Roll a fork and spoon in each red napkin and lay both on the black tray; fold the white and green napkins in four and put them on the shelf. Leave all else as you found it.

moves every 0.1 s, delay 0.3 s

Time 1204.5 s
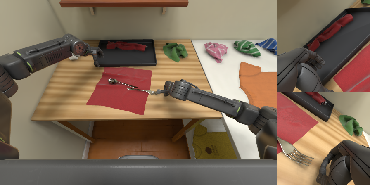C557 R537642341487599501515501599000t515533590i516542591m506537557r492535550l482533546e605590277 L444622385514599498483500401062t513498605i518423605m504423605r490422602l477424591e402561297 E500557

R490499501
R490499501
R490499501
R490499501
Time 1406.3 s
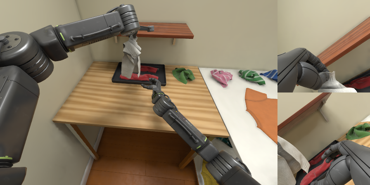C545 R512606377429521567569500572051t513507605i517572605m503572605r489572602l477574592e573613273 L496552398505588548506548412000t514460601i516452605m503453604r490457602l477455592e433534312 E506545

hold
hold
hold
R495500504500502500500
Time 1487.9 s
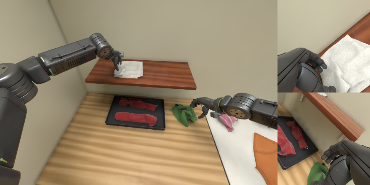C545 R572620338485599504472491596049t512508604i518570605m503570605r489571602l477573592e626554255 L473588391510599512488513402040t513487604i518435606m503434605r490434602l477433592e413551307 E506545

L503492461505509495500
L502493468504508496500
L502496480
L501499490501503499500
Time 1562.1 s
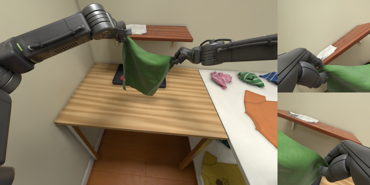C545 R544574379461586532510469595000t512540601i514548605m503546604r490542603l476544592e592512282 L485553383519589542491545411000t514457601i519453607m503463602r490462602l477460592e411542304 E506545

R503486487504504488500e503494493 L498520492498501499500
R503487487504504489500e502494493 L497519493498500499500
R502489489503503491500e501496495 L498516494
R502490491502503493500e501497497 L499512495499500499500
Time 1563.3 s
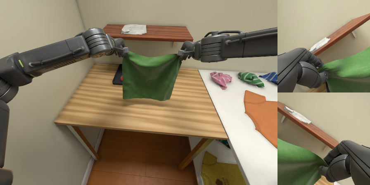C545 R548566372487590542510459591000t512540601i514548605m503546604r490542603l476544592e594508276 L484566378522590538491541409000t514457601i519453607m503463602r490462602l477460592e407547303 E506545

R499500500 L500499499
hold
hold
hold
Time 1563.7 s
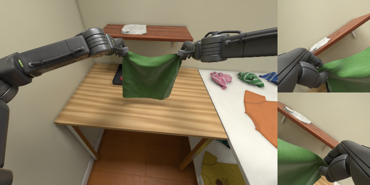C545 R548566372487590542510459591000t512540601i514548605m503546604r490542603l476544592e594508276 L484566379521590538491541409000t514457601i519453607m503463602r490462602l477460592e407547303 E506545

R500499498
hold
hold
hold
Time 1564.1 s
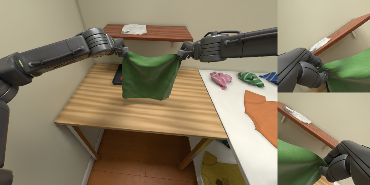C545 R547566372487590542510459591000t512540601i514548605m503546604r490542603l476544592e594509276 L484566379521590538491541409000t514457601i519453607m503463602r490462602l477460592e407547303 E506545

hold
hold
hold
hold
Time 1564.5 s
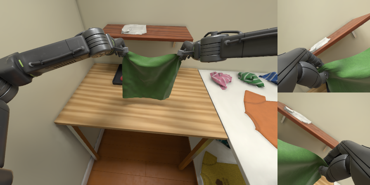C545 R547566372487590542510459591000t512540601i514548605m503546604r490542603l476544592e594508276 L484566379521590538491541409000t514457601i519453607m503463602r490462602l477460592e407547303 E506545

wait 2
R501501496 L499501496
R501504494e506507501 L498504494499500500500
R501507490499500500500e510511500 L497507491
R501509488e512513500 L497509489498500501500
R502510487e514514499 L497511487
R502511486499500500500e515516500 L496511487498500501500
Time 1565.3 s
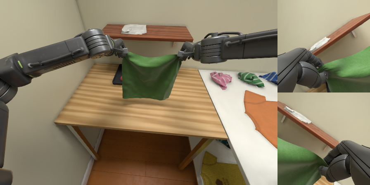C545 R548567370487590541509460591000t512540601i514548605m503546604r490542603l476544592e596510276 L483567377522590538491540409000t514457601i519453607m503463602r490462602l477460592e406548302 E506545

R502511486498500500500e514516500 L496511486498500500500
R501510487e512514499 L496510487
R501508489e509513500 L497509489
R501506491499500500500e508511500 L497507492499500500500
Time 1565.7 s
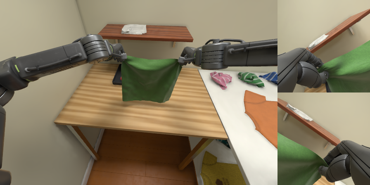C545 R548571367487591540510461591000t512540601i514548605m503546604r490542603l476544592e600514275 L482571374521591536491539408000t514457601i519453607m503463602r490462602l477460592e404549301 E506545

R500504494
hold
L500500498
hold
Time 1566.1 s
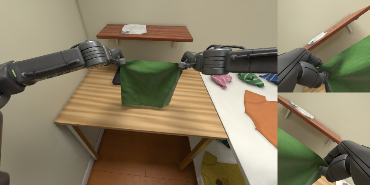C545 R549574363487591539510462592000t512540601i514548605m503546604r490542603l476544592e605519275 L481574370521591535491537408000t514457601i519453607m503463602r490462602l477460592e402550299 E506545

L500499498
hold
hold
hold
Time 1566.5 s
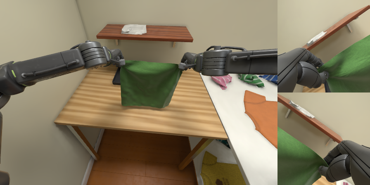C545 R548574363487591538510463592000t512540601i514548605m503546604r490542603l476544592e605519275 L481574370521591535491537408000t514457601i519453607m503463602r490462602l477460592e401550299 E506545

hold
hold
hold
hold
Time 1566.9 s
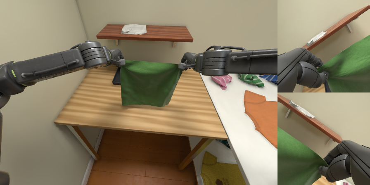C545 R548574363487591538510463592000t512540601i514548605m503546604r490542603l476544592e605519275 L481574370521591535491537408000t514457601i519453607m503463602r490462602l477460592e401550299 E506545

hold
hold
R500503500 L500503500
R500507502499500500500e501510506 L500508502499500500500
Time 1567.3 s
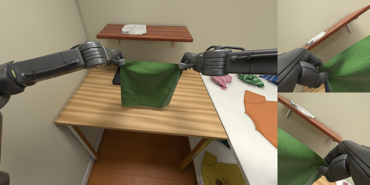C545 R548574363487591538510463592000t512540601i514548605m503546604r490542603l476544592e605519275 L481574370521591535491537408000t514457601i519453607m503463602r490462602l477460592e401550299 E506545

R500513505e502517509 L501513505
R501516507498500501500e503522510 L501516507498501501500
R501518509498499501500l500499500e502523511 L502518508
R501518510498499501500e500520511 L502518509498500500500
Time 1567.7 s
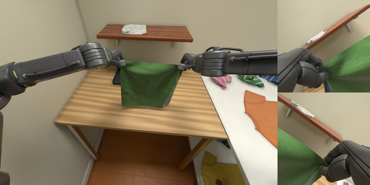C544 R549576364487592538510463593000t512540601i514548605m503546604r490542603l476544592e605522277 L481576371521592534491536407000t514457601i519453607m503463602r490462602l477460592e402551300 E506545

R501518512 L501519511498500500500
R502518514499500500500 L501518515
R502519519499500500500 L502519519499500500500
R502520522 L502520523499500500500t502483490
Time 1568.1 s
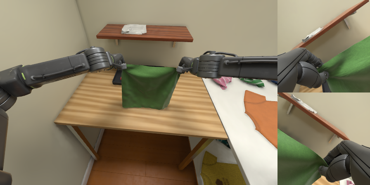C545 R549583368486593535509466594000t512540601i514548605m503546604r490542603l476543592e605528280 L482583375521593531490534407000t514457601i519453607m503463602r490462602l477460592e404554301 E506545

R503521525499501500500 L503521525
R503520526499501500500 L503521526499500500500
R502519526499500500500e481511518 L503519525
R502517524e482510517 L502517523499500500500e518504511
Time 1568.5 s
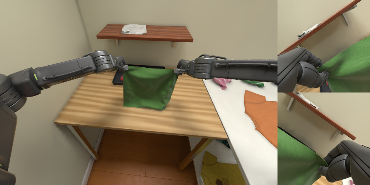C545 R550590375486593534509467594000t512540601i514548605m503546604r490542603l476543592e602533285 L482590382521593530489532406000t514456601i519453607m503463602r490462602l477460592e408557304 E506545

R502514519500500500500 L502514520
R502510514 L502510515
R501506508 L501506508
R500502503500500500500
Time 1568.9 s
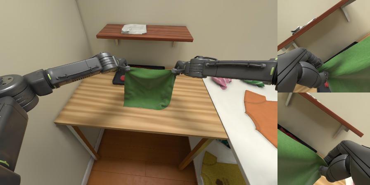C545 R550596383486594532509469595000t512540601i514548605m503546604r490542603l476543592e597535289 L483596390521594528489531406000t514456601i519453607m503463602r490462602l477460592e412559306 E506545

L499499500
hold
hold
hold
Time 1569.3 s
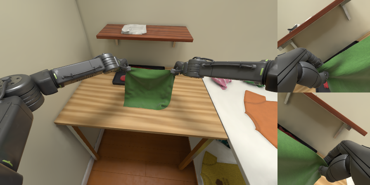C545 R550599387486594532509469595000t512540601i514548605m503546604r490542603l476543592e595538291 L484599393521594528489531406000t514456601i519453607m503463602r490462602l477460592e415560307 E506545

hold
L501499499
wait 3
R501495502 L500496501
R501491505e496502503 L501492505500499500500
R501487508e496503503 L501487508
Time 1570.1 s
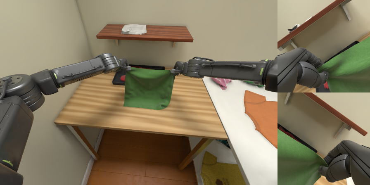C545 R551599387486594532509469595000t512540601i514548605m503546604r490542603l476543592e595538292 L484599394521594528489531406000t514456601i519453607m503463602r490462602l477460592e416560308 E506545

R501486510 L501485510
R502486512500501500500 L501486511
R502488512 L501488512
R502491513 L501491513
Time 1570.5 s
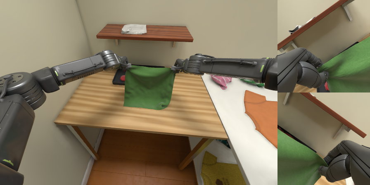C545 R551595389486594532510469595000t512540601i514548605m503546604r490542603l476543592e594538292 L484595396521594528490531405000t514456601i519453607m503463602r490462602l477460592e418558309 E506545

R502493513501500500500 L501493514
R501495514 L501495514501499500500
R502497514502500500500 L501496514
R501497513 L502497512502500500500
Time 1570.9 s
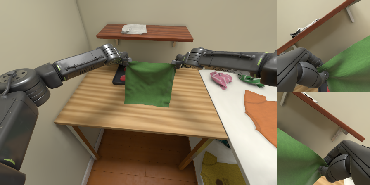C545 R552592395486594532510469595000t512540601i514548605m503546604r490542603l476543592e590537294 L485592401521594528490531405000t514456601i519453607m503463602r490462602l477460592e422557310 E506545

R501497510 L501498510
L501499506
R500499501 L500499502
hold
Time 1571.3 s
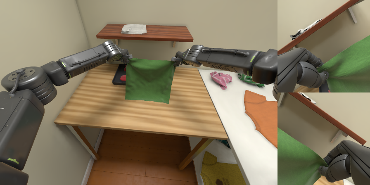C545 R552591400486593533510468594000t512540601i514548605m503546604r490542603l476543592e587538296 L485591406521593530490532406000t514456601i519453607m503463602r490462602l477460592e426556312 E506545

hold
hold
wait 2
R499493493 L499493494
R498486488501500500500e505489495 L499486489
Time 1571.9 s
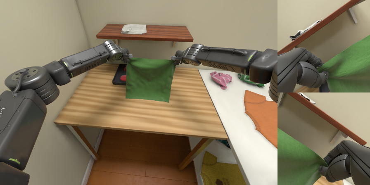C545 R552591400486593534510468594000t512540601i514548605m503546604r490542603l476543592e586539296 L485591407521593530490532406000t514456601i519453607m503463602r490462602l477460592e427557312 E506545

R498479483e509485492 L498478483501500500500
R497475479501500499500e510481489 L498475479
R497475476501500499500 L497474477501500500500
R496476474 L498476475501500500500e483489493
R497480472501500500500 L498479473e481489491
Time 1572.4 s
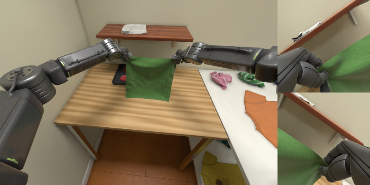C545 R552586397486593534510467594000t512540601i514548605m503546604r490542603l476543592e590534293 L485586404520593531490533406000t514456601i519453607m503463602r490462602l477460592e422554310 E506545

R497482469 L497483470501500500500e480491490
R497485465501499500500 L497486466501500500500e479495489
R496487463501499500500 L496486463e480495489
R496489461 L496488461e481496489
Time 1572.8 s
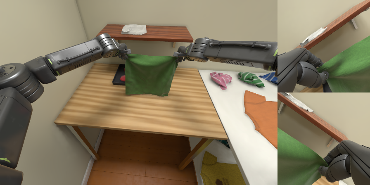C545 R551579389487592536510465593000t512540601i514548605m503546604r490542603l476543592e596529288 L484579396520592532490535407000t514457601i519453607m503463602r490462602l477460592e415551308 E506545

R496493461 L496491460500500500500e479497487
R496496461500500500500 L497495461e483498489
R496499461 L497498461e484499489
R496500461499500500500 L496501461e484499488
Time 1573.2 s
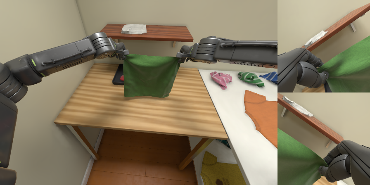C545 R550574376486592537510464593000t512540601i514548605m503546604r490542603l476543592e603525281 L483574383521592533491536407000t514457601i519453607m503463602r490462602l477460592e407549303 E506545

R496501462 L496502462499500500500
R496501466498500500500 L496502466498500500500
R497502471 L497501471
R498503478498500500500 L498503478498500500500
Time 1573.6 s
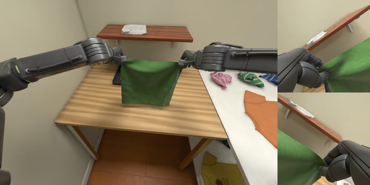C545 R548573363486592537510464593000t512540601i514548605m503546604r490542603l476543592e608525275 L481573370521592534491536407000t514457601i519453607m503463602r490462602l477460592e401548299 E506545

R498505484498500500500e503499497 L499505484498500500500
R499507489e501499499 L499508489
R499510493498500500500 L499510493498501501500
R500513499498500500500 L500513498498501501500
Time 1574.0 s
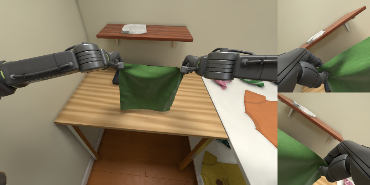C544 R547574354486592536510465593000t512540601i514548605m503546604r490542603l476543592e611525272 L480574361521592532491535407000t514457601i519453607m503463602r490462602l477460592e398549297 E506545

R500515505498500500500 L501514505498500501500
R501516512498500500500 L502516512498500500500
R502517516 L502517517
R502516518 L502516519
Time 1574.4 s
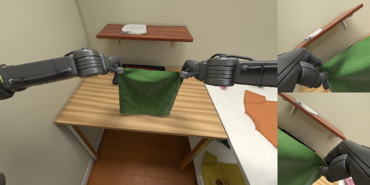C544 R547578352486593534510467594000t512540601i514548605m503546604r490542603l476543592e611526273 L480578359520593530490532406000t514456601i519453607m503463602r490462602l477460592e398550297 E506545

R502514518 L501514519
R502512519e491505513 L502512518
R502510520 L502511519
R502509521 L502509520
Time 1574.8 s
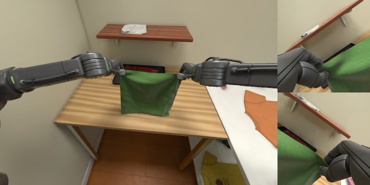C545 R548584358486594532510469595000t512540601i514548605m503546604r490542603l476543592e609529277 L481584365520594528490531405000t514456601i519453607m503463602r490462602l477460592e400553298 E506545

R502507521 L502508521
R503506521 L502506522
R503504522 L502504522
R503503523 L502502523e515499510
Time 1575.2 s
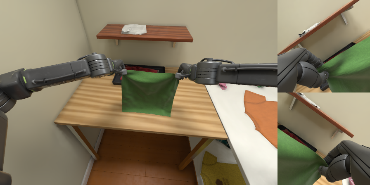C545 R548588365486594532510469595000t512540601i514548605m503546604r490542603l476543592e605531281 L482588372520594528490531405000t514456601i519453607m503463602r490462602l477460592e404555301 E506545

R502502524 L502502523e514498509
R502502523 L502502523
R502502521 L502502522
R502501517e487501510 L502501518
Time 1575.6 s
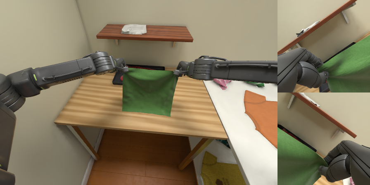C545 R549590374486594532510469595000t512540601i514548605m503546604r490542603l476543592e602533285 L482590381520594528490531405000t514456601i519453607m503463602r490462602l477460592e408555304 E506545

R502500514 L502500514
hold
hold
R500499499
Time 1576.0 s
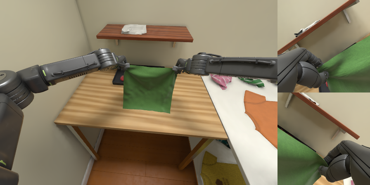C545 R550591381486594532510469595000t512540601i514548605m503546604r490542603l476543592e598533288 L483591388520594528490531405000t514456601i519453607m503463602r490462602l477460592e412555306 E506545

hold
hold
hold
hold
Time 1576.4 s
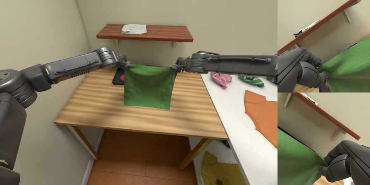C545 R550591383486594532510469595000t512540601i514548605m503546604r490542603l476543592e597533288 L483591390520594529490531405000t514456601i519453607m503463602r490462602l477460592e413555307 E506545

hold
L500499499
hold
hold
